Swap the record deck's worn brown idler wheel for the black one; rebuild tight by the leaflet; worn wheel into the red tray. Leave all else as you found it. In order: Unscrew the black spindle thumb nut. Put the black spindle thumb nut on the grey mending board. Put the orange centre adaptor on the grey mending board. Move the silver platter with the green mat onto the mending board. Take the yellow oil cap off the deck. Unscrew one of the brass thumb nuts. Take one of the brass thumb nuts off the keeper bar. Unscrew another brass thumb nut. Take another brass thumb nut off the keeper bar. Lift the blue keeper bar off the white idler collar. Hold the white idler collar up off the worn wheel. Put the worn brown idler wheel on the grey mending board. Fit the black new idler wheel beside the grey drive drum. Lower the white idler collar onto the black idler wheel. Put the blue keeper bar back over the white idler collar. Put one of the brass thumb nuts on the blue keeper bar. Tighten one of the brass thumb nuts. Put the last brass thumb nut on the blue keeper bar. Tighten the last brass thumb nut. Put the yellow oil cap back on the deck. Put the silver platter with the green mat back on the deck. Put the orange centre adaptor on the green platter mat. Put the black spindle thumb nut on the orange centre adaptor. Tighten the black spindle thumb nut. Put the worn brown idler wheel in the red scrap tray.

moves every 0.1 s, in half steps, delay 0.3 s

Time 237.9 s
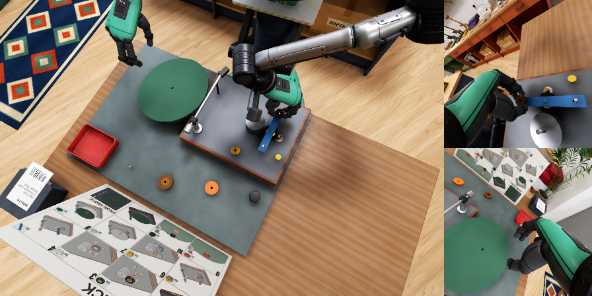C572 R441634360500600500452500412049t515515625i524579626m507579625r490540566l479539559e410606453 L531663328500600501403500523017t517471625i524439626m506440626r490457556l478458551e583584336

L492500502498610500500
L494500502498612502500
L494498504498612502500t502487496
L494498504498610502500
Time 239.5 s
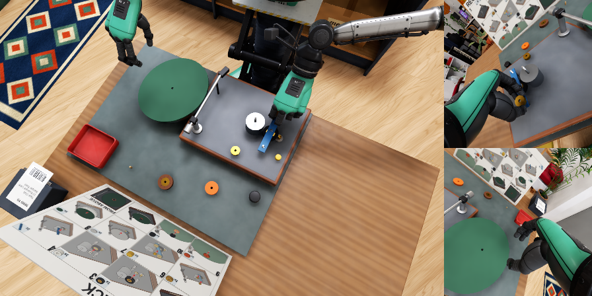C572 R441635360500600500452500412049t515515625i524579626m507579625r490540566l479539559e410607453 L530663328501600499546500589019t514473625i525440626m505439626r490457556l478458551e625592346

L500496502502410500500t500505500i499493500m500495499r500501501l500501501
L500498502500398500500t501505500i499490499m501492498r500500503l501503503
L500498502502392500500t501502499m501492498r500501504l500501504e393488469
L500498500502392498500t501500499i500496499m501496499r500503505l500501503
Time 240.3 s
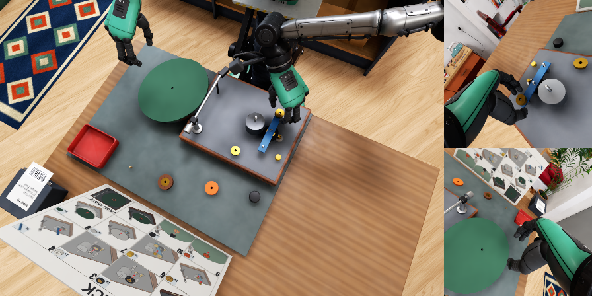C572 R441635360500600500452500412049t515515625i524579626m507579625r490540566l479539559e410606454 L530662329500600501432500573035t515478624i524428625m506427625r490460562l478461555e592586336

L502500500502390500500
L502500500502390500500r500499502e486522492
L500500498502392500500
L500500498502392502500
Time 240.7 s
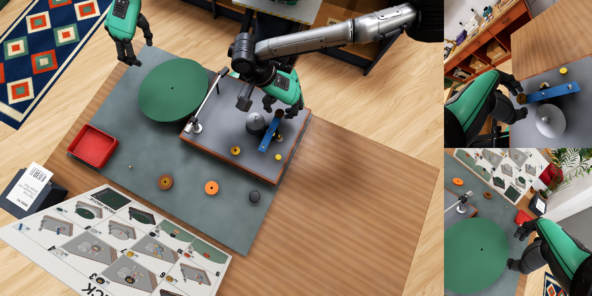C572 R441635360500600500452500412049t515515625i524579626m507579625r490540566l479539559e410606454 L530662329500600500400500504034t515477624i524429625m506429626r490461565l479461559e582586335

L502500498502392502500e530512497
L502500500502392502500
L502500498500392502500
L502498498500392502500
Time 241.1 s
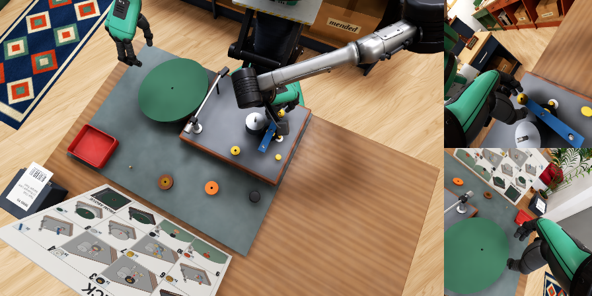C572 R441635360500600500452500412049t515515625i524579626m507579625r490540566l479539559e410606454 L530662328500600500426500433034t515478624i524429625m506429626r490460566l479461559e585589334

L502498500502392502500
L502498500502392502500
L502500500500392502500
L502500500500390502500
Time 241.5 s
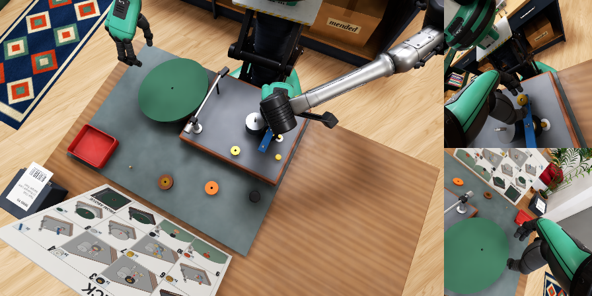C572 R441635360500600500452500412049t515515625i524579626m507579625r490540566l479539559e410607453 L530662328500600500494500400034t515478624i524429625m506429626r490460566l479461559e598591335

L502500500500390502500
L502502500500392504500e595520545
L502504500500392504500e590534547
L500502500500400504500
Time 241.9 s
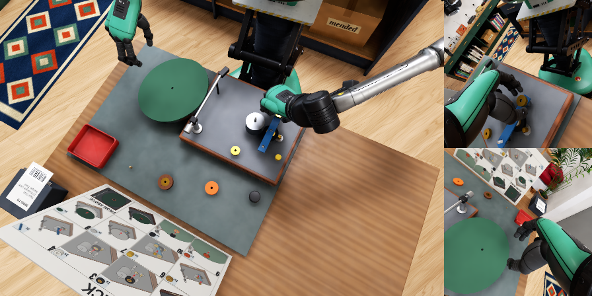C572 R441635360500600500452500412049t515515625i524579626m507579625r490540566l479539559e410607453 L530662328501600500566500425034t515478624i524429625m506429626r490460566l479461559e616592341

L498500502498436502500
L498496502498474502500
hold
hold
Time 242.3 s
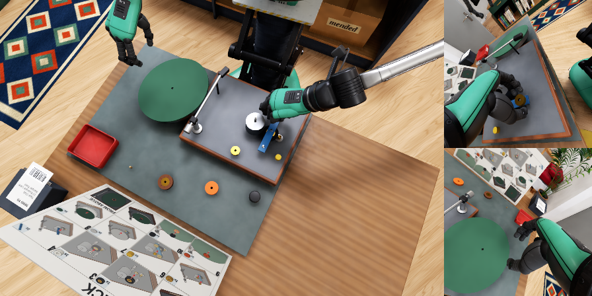C572 R441635360500600500452500412049t515515625i524579626m507579625r490540566l479539559e410607453 L530663328500600501598500478034t515478624i524429625m506429626r490460566l479461559e628596348

Lt500498500i500502500m500503500
Lt500495500i500505500m500506500
hold
Lt500496500i500505500m500506500
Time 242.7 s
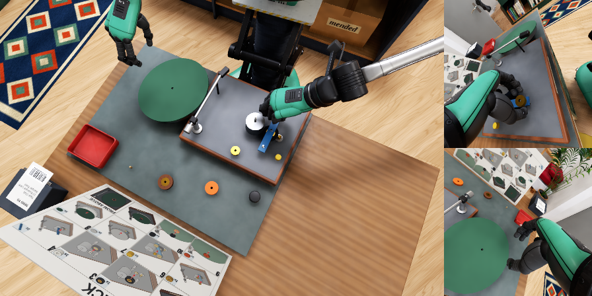C572 R441635360500600500452500412049t515515625i524579626m507579625r490540566l479539559e410606453 L530663328500600500599500483033t515477624i524429625m506430626r490460566l479461559e631596350

Lt500501500i500505500m500506500
Lt500501500i500505500m500506500
Li499505500m500501500
Li499505500m500500499
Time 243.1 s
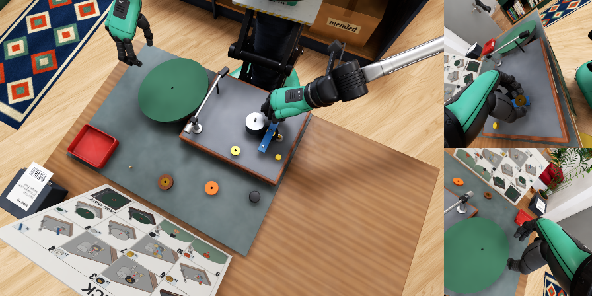C572 R441635360500600500452500412049t515515625i524579626m507579625r490540566l479539559e410606453 L530663328500600500599500483022t515474624i524436625m506437626r490460566l479461559e631596350

L500500500i500503500
Lt501493499i500502499m500505498r500500499
Lt501488497i499504498m500508498r500500497l501499498
Lt501484496i498507497m500509497
L500500500498508500500t501488497i499506498m500507498r500500497l501500497
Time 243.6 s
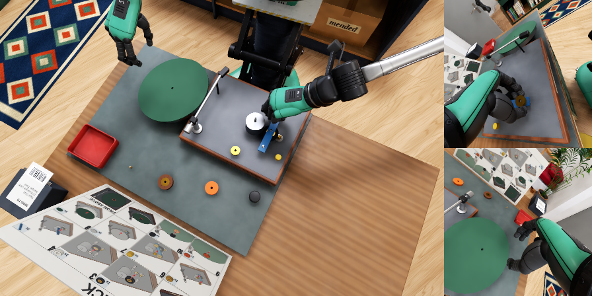C572 R441635360500600500452500412049t515515625i524579626m507579625r490540566l479539559e410606453 L530663328500600500599500483020t515475624i524440626m506439625r490460566l479461559e630596350

L502500500498542498500t500491498i499504499m499506498r500500497l500500498
L502500500498582498500r500500497l500500498
L502502500498604498500t500490498i499505498r500500497l500500498
L500502500500610500500t500489497i499507498m500507497r500500497l501499498
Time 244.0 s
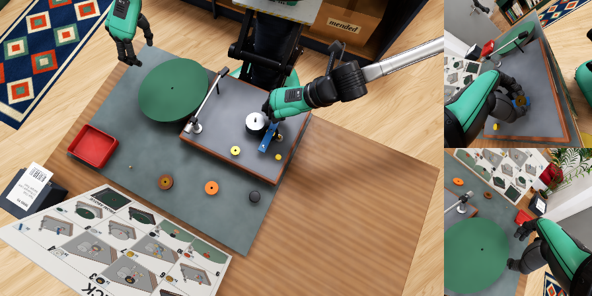C572 R441634360500600500452500412049t515515625i524579626m507579625r490540566l479539559e410606453 L530663328500600499596500472018t516473624i524440625m506439626r490460562l479461556e629596348

L500500500500610500500t499487497m500507497l500499498
L500500500500610500500m500508497r500499497l500499498
L500500498500610498500m500507497l500499498
L498502498498610498500
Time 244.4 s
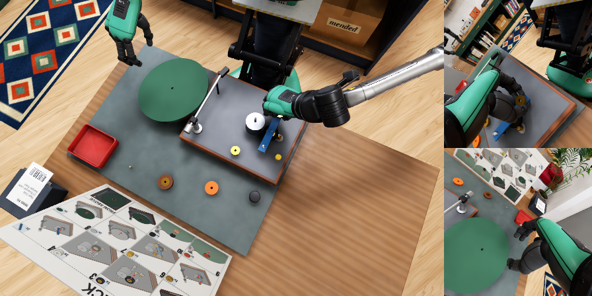C572 R441635360500600500452500412049t515515625i524579626m507579625r490540566l479539559e410606453 L530663329499600499551500414018t516473624i524440625m506440625r490460559l479460554e614597339

L498502500498610498500r500499499l500499499e413490483
L498502500498610498500
L498500500498610498500
L496500500498610498500t498487496i499508497r499499499e438478500
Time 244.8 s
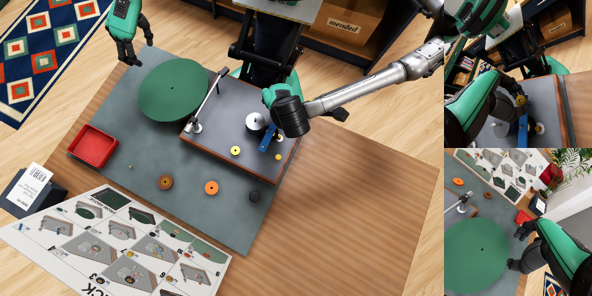C572 R441634360500600500452500412049t515515625i524579626m507579625r490540566l479539559e410606453 L530663328498600500476500403018t516473624i524439626m506441625r490459557l478459552e597597333

L496500500498612498500e448456508
L496500500496612498500e460444515
L496500500496610500500
L496500500498610500500e494464512
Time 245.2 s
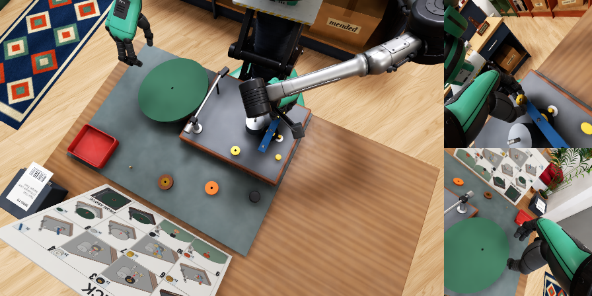C572 R441635360500600500452500412049t515515625i524579626m507579625r490540566l479539559e410606453 L530663328499600501415500448017t516471624i524438626m506441625r490458556l478458551e585592333

L494498500498610500500
L494498500498612500500
L494498500498612500500t500491498i498511497m500509497r500499500
L494498500498610500500
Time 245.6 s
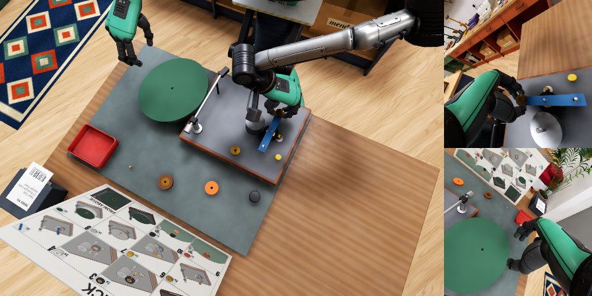C572 R441634360500600500452500412049t515515625i524579626m507579625r490540566l479539559e410606453 L530663328500600501403500523017t514470624i525437626m506439625r490458556l478458551e583584336

L492498502496610500500
L492498502498610502500
L494498504498612502500t503490498m499509496
L494498504498612502500
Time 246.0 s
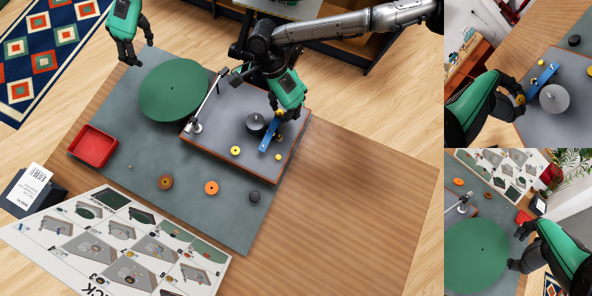C572 R441634360500600500452500412049t515515625i524579626m507579625r490540566l479539559e410606453 L531663328502600501447500584017t513471624i524438626m507439626r490457556l478458551e594582338

L494498506498612502500
L496498506498604502500t504488497i498508497e617564540
L496498504498568502500
L496498504498528502500
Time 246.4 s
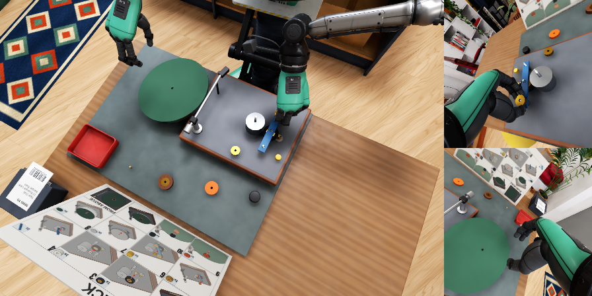C572 R441635360500600500452500412049t515515625i524579626m507579625r490540566l479539559e410606454 L530663328502600500522499598017t513472624i524439626m506440625r490457556l478458551e616586343

hold
hold
L496498506500498502500t503491497i499506498m500506497
L496498506500494502500t501497499i500502499m500502499
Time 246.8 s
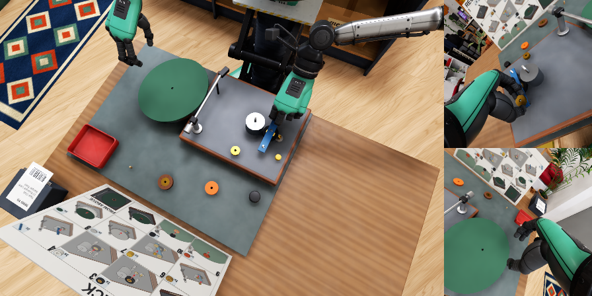C572 R441634360500600500452500412049t515515625i524579626m507579625r490540566l479539559e410606454 L530663328501600499549500587017t514472624i523439625m506441625r490457556l478458551e625592347

L496496506500486500500t500501500i500499500m500499500
L496494506500474500500t500501500i500499500m500499500
L496494504502452500500t501502500i500498500m500499500
L498494502502432502500t501502500i500498500m500499499
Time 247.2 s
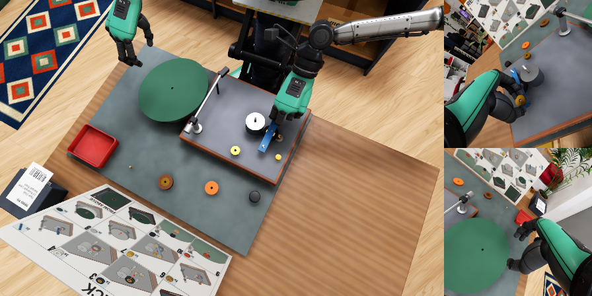C572 R441635360500600501452500412049t515515625i524579626m507579625r490540566l479539559e410606454 L530663328501600499545500589019t513473624i524438625m506439626r490457556l478458551e624592346

L498496502502412502500t501505500i500493500m500495499r500501501l500501501
L498498502502398500500i500493500m500492498r500500503l500500503
L498500502502390498500t501502500m500492499r500501504l501502505
L500500502500390498500m500496500r500501503l500501503e397498477
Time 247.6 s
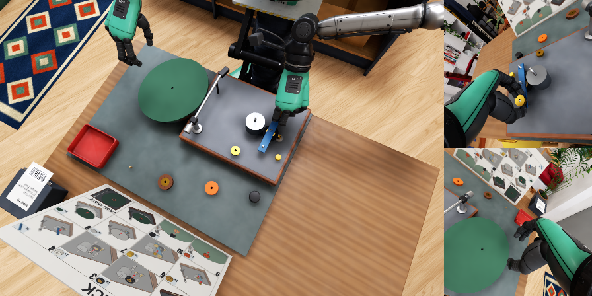C572 R441635360500600500452500412049t515515625i524579626m507579625r490540566l479539559e410606454 L530662328500600501502499600026t514476624i524435625m506434626r490457556l478458551e612588340

L500500502500390500500m500500501r500503504l501502504e410484491
L500498502502390500500r500502504e416466505
L500498500502390500500m500502500r500502503l501501503e434474506
L500498500500390500500r500500502
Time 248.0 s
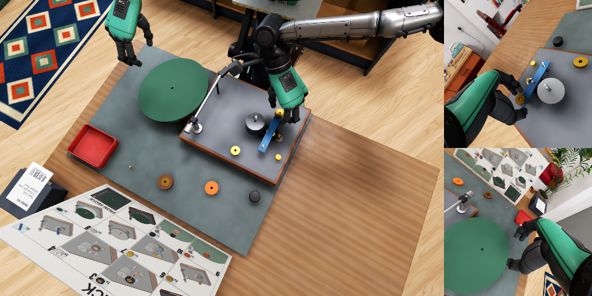C572 R441635360500600500452500412049t515515625i524579626m507579625r490540566l479539559e410606453 L530662328501600501440500580035t515478624i524429625m506427625r490458560l478460556e596587336

L500500498502390500500r500500502l500500501
L502500498502390500500
L502500498502390500500r500499501
L502500500502392500500e514514496
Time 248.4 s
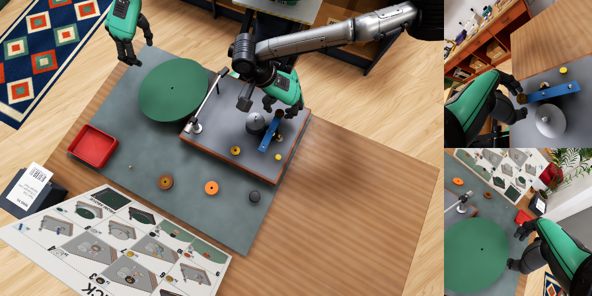C572 R441635360500600500452500412049t515515625i524579626m507579625r490540566l479539559e410606453 L530662328500600501400500504033t515478624i524429625m506429625r490460565l479461559e582585336

L502500500502392502500
L500498500502392502500
L502500498502392502500
L502500498502392502500
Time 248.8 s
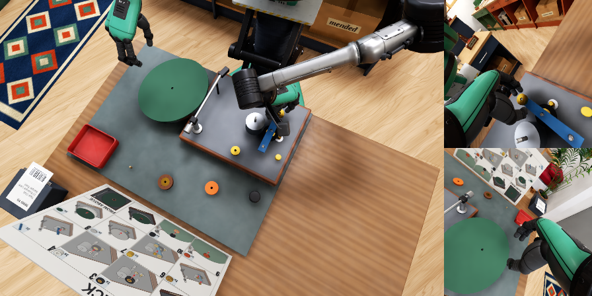C572 R441635360500600500452500412049t515515625i524579626m507579625r490540566l479539559e410606453 L530662328500600501420500440033t515478624i524429625m506429625r490460566l479461559e583589334

L502500500502392502500
L502498500500392502500
L502500500500392502500
L502500500500390502500
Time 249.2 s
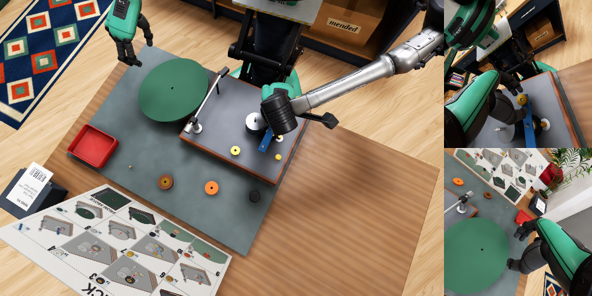C572 R441635360500600500452500412049t515515625i524579626m507579625r490540566l479539559e410606453 L530662328500600500494500400033t515478624i524429625m506429625r490460566l479461559e598592335

L502500500500390502500
L502502500500392502500e593518545
L500502502500392504500e588528547
L500502502500400504500
